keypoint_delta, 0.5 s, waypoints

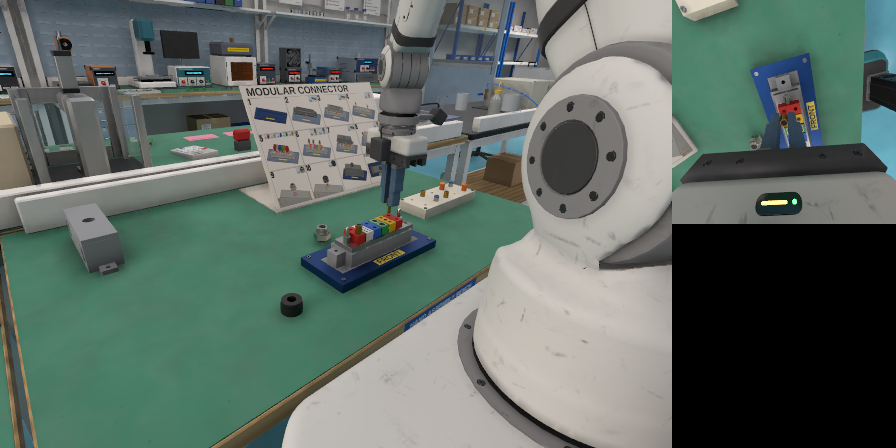R 110 244 648, 0 100 0, 53 0 -85, 11. Base. Camera 346, 2 42 91, 100 -4 0

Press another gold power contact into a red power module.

R500508499505499492494499510
